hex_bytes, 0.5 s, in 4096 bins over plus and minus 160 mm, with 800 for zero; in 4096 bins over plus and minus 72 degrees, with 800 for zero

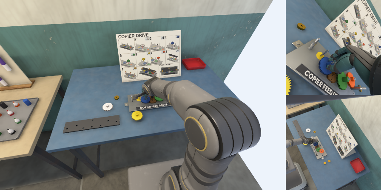R 15 524 483, 1 100 5, -17 -5 98, 10, tips 13 27 105, 20 50 105, 6 50 106. Base. Head -9 47. Camera 574, 0 73 69, 100 0 0

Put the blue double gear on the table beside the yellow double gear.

7F580867B800800800FFF80E89E7E27F97E97F37F27B17E6800800800800800
